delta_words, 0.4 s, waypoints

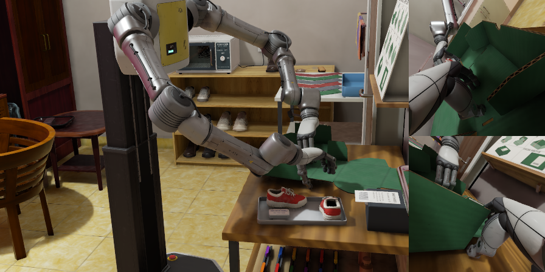R 335 640 1536, 35 92 21, 78 -40 48, 69, tips 12 8 134, 25 94 136, 7 94 135, -11 94 131. L 354 654 1750, 22 96 -17, 45 5 89, 48, tips 14 -19 133, 25 -84 135, 6 -82 135, -11 -84 131. Base. Camera 673, -2 30 95, 100 5 0

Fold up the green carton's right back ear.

R right 23 up 26 away 35 tipnear 2 ccw 1 tipleft 3 open 1t500498500i500500500m500500500r500500500 L left 2 down 20 away 2 tipnear 1 tipleft 1 close 15t500497501i500503500m500501500r500500500 B500500500
